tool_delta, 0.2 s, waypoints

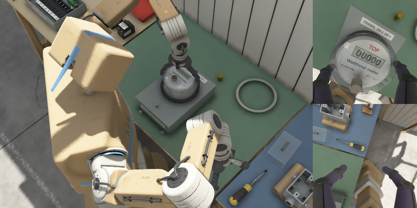R 145 1168 423, 15 99 -9, -53 0 -85, 84, tips 0 -51 146, 0 50 147. L 20 1279 885, 1 100 -1, 96 -1 -29, 126, tips 0 75 145, 0 -79 143. Base. Camera 1439, -5 86 51, 100 6 0

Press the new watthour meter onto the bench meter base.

R500499500500500500499t500500500i500501500 L501498501500500500496t500454505i500574502 B500500500
